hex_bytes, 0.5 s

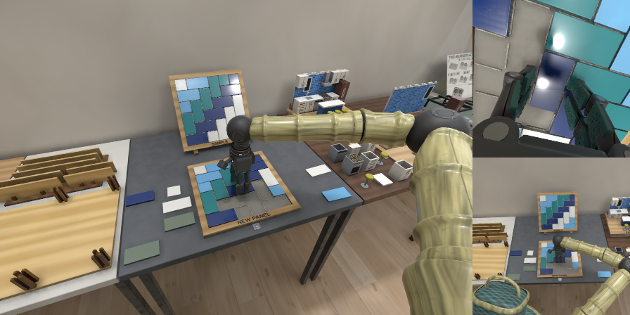R 13 573 558, 0 100 0, -32 0 95, 56. Base. Camera 624, 0 63 78, 100 0 0

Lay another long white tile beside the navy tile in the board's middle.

C8482873780080080080D800800800
